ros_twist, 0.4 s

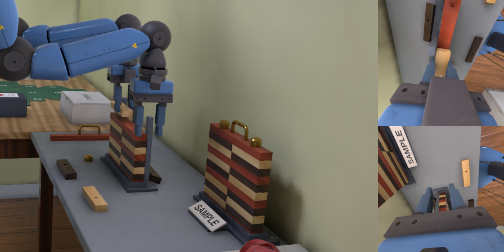R 512 -234 190, 0 0 -100, -100 4 0, 40. L 527 39 188, 1 0 -100, -100 -1 -1, 29. Base. Camera 85 -1489 520, 38 90 -23, 93 -37 9

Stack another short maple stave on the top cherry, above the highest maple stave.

right_twist: {linear: {x: 0.000, y: 0.000, z: 0.000}, angular: {x: 0.00, y: 0.00, z: 0.00}}
right_gripper: {position: 0.040}
left_twist: {linear: {x: 0.002, y: 0.000, z: -0.035}, angular: {x: 0.02, y: 0.02, z: 0.00}}
left_gripper: {position: 0.000}
cmd_vel: {linear: {x: 0.000, y: 0.000}, angular: {z: 0.000}}
